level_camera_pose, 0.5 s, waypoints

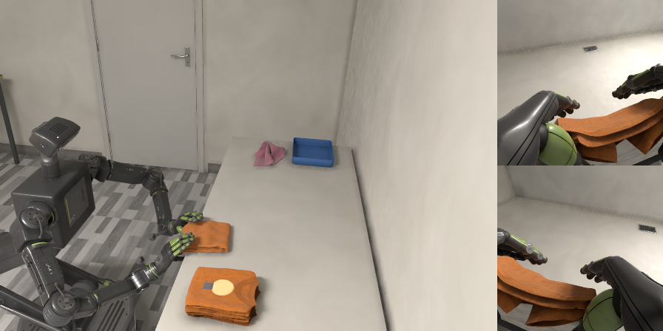R -185 1047 1275, 90 6 43, 7 -100 0, 96, tips 15 -12 123, 21 106 124, 4 106 125, -13 107 122, -28 104 102. L -172 1048 1378, 75 6 -66, -7 100 1, 96, tips 15 12 123, 21 -106 124, 4 -106 125, -13 -107 122, -27 -102 103. Base. Camera 1827, 2 47 88, 100 -4 0
R454762569590506543507400500096t500500500i500500500m500500500r500500500l500500500 L457762594575506434493600501096t500500500i500500500m500500500r500500500l500500500 B500500500

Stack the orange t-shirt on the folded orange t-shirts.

R449755569590505543506400500096 L452756595575505434494600501096t500500501i500501500l500498499
